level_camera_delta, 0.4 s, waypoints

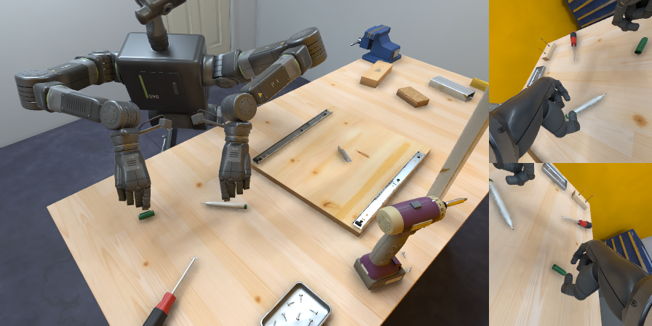R -254 624 544, -11 99 -8, 42 -3 -91, 12, tips 18 28 106, 18 66 107, 6 44 73, -10 40 65, -21 39 59. L -35 625 580, 0 100 -3, 9 3 100, 13, tips 17 -27 106, 18 -67 108, 6 -44 74, -10 -40 66, -22 -40 59. Camera 674, 1 67 74, 100 -1 0

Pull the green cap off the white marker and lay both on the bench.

R489437535500500500503t500497501i500502500m500500502r500500500l500500501 L516436533500500500500t500500500i500500500m500500500r500500499l501500501
